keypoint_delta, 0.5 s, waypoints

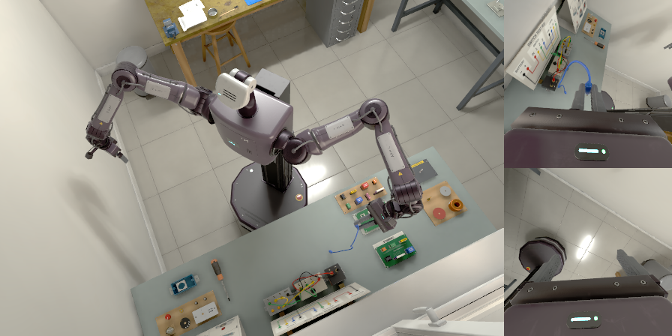R -804 1517 733, 0 100 0, -84 0 54, 110. L 281 1329 315, -72 66 -20, -52 -34 78, 11. Base. Camera 1729, -8 92 39, 100 9 0

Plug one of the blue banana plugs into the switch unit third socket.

R500500500 L505456506496488481481476495 B500500500
